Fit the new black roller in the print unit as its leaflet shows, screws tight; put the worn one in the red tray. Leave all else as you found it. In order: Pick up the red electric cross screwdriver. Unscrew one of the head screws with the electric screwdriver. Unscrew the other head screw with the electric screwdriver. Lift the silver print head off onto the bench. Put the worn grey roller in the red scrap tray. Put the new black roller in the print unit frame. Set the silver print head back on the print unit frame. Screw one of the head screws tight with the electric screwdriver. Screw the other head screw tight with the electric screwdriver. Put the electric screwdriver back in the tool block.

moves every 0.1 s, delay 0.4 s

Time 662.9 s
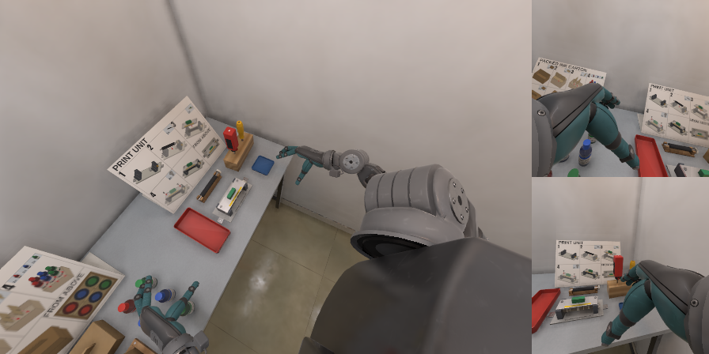C561 R520650343442580485444474579096t515488623i521606624m504606625r487607622e615618259 L438643251490563577597524493096t515512623i521394624m504394625r487393622e515642137

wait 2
R498501500
R494503499500499501500
R490505499499498501500e493509503
R486507498499497501500e490513504
R481508497499496502500e487516505
R477510496499495502500e485518506
R472510495499495502500e482520508
R467511494500494502500e478522509
R462510492500492502500e475524511
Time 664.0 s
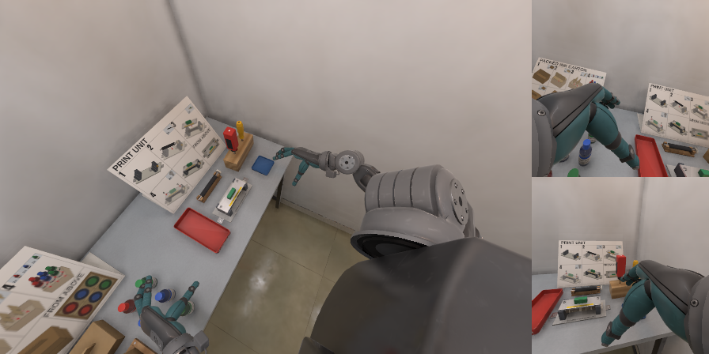C561 R516652343442579483443474578096t515488623i521606624m504606625r487607622e613621261 L438643251490563577597524493096t515512623i521394624m504394625r487393622e515642137

R457509490500491503500e471524513
R452507489500489503500e468524515
R448506487501488502500e464524516
R444503485502487502500e460523518
R441500483503487502500e458521519
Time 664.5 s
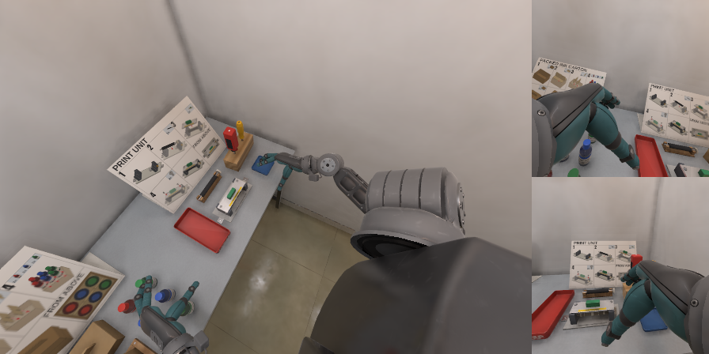C561 R501657339441577476436473571096t515488623i521606624m504606625r487607622e603631265 L438643251490563577597524493096t515512623i521394624m504394625r487393622e515642138

R439497481504486501500e455518521
R438495480505485500500e453515523
R437493480507484500500e451511524
R438491480508485499500e450507525
R440489479509485498500e450503526
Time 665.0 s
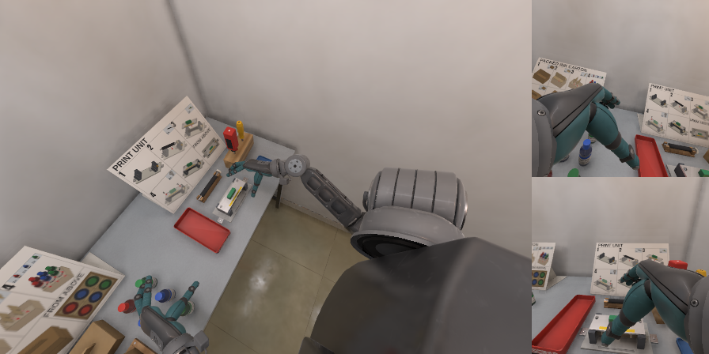C561 R474659332444575465423468555096t515488623i521606624m504606625r487607622e583643274 L438643251490563577597524493096t515512623i521394624m504394625r487393622e515642138

R443487480511485497500e450499526
R446485482512486496500
R449484484514487495500
R453483486515488495500
R457481489516490495500
